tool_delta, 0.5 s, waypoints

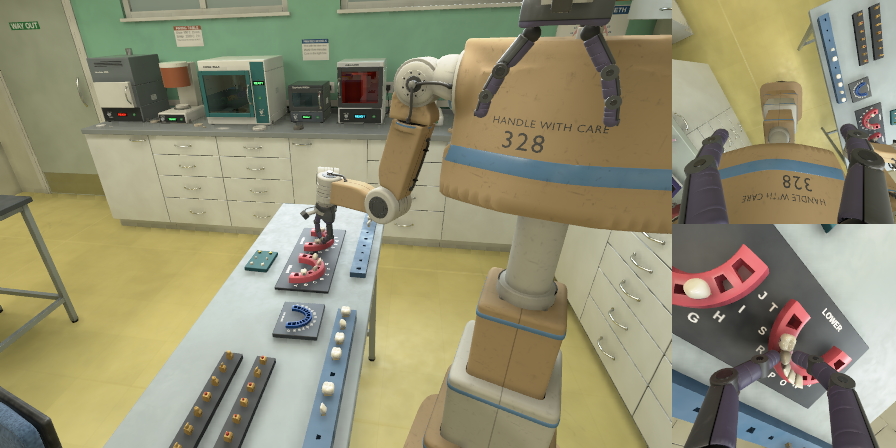R -64 631 1105, -12 98 18, -51 -22 83, 13, tips 0 -13 145, 0 16 147. L 261 103 493, 0 100 0, -88 0 48, 126, tips 0 75 146, 0 -74 147. Base. Camera 679, -1 46 89, 100 3 0

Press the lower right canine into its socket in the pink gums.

R500501499510500500487t500504499i500489497 L500500500 B500500500
